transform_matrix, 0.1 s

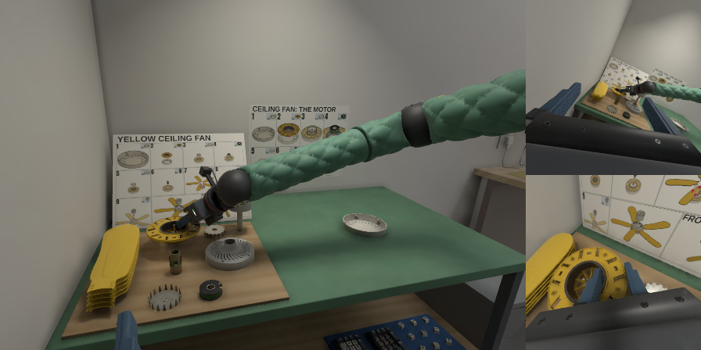R 923 -89 63, 77 18 -61, 23 -97 0, 39. L 508 285 213, 91 -41 8, -42 -89 20, 110. Base. Camera 277 292 416, 66 -69 -29, -72 -69 3
right matrix: 0.597 0.226 0.769 0.923 0.137 -0.974 0.180 -0.089 0.790 -0.002 -0.613 0.063; gripper: 0.039
left matrix: 0.012 -0.418 0.908 0.508 0.211 -0.887 -0.411 0.285 0.977 0.196 0.078 0.213; gripper: 0.110
base: 0.000 0.000 0.000

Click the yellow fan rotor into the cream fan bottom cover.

right matrix: 0.598 0.226 0.769 0.923 0.136 -0.974 0.181 -0.089 0.790 -0.003 -0.614 0.071; gripper: 0.024
left matrix: 0.012 -0.418 0.908 0.508 0.209 -0.887 -0.411 0.285 0.978 0.195 0.077 0.213
